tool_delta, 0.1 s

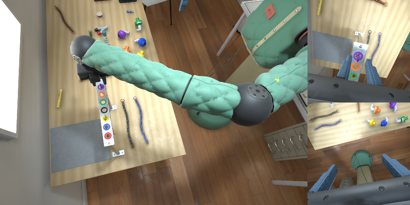R 132 476 640, 0 100 0, -22 0 98, 110. L -177 679 363, 0 100 0, 97 0 23, 33. Camera 1069, 7 92 38, 100 -8 0

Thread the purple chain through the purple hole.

R500500500500500500500 L501512453500500500540
